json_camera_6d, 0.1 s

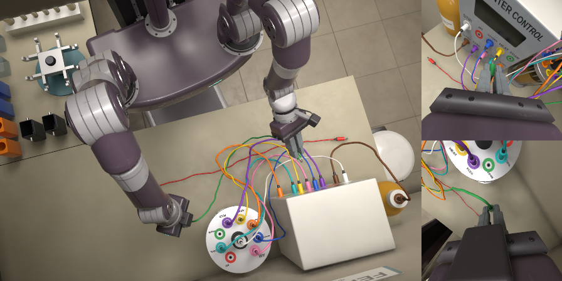R -73 215 1035, 21 31 93, -27 93 -25, 12. L 245 31 1092, 33 77 55, -79 54 -29, 12. Base. Camera 1343, 0 -15 -99
{"right": {"position": [-0.073, 0.215, 1.035], "rotation": [0.939, 0.194, -0.283, -0.268, 0.931, -0.249], "gripper": 0.012}, "left": {"position": [0.245, 0.031, 1.092], "rotation": [0.523, 0.335, -0.784, -0.788, 0.541, -0.295], "gripper": 0.012}, "base": [0.000, 0.000, 0.000]}

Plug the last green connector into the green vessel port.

{"right": {"position": [-0.017, 0.236, 1.004], "rotation": [0.825, 0.220, -0.520, -0.362, 0.913, -0.190], "gripper": 0.000}, "left": {"position": [0.223, 0.079, 1.088], "rotation": [0.378, 0.401, -0.834, -0.904, 0.355, -0.239], "gripper": 0.000}, "base": [0.000, 0.000, 0.000]}
